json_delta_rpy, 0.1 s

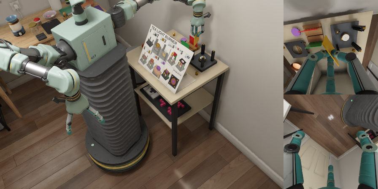R 389 -345 392, 0 0 -100, 0 100 0, 142, tips 0 -82 147, 71 41 147, -71 41 147. L 319 658 196, 0 1 -100, 99 13 1, 0, tips 0 9 147, 5 -4 146, -6 -4 146. Base. Camera 1050 -594 1235, -49 45 -75, 75 65 -10

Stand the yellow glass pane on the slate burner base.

{"left": {"position": {"x": 3.8, "y": -2.4, "z": -5.7}, "rotation": {"roll": -0.2, "pitch": 0.0, "yaw": -3.5}, "grip": 0.06}}
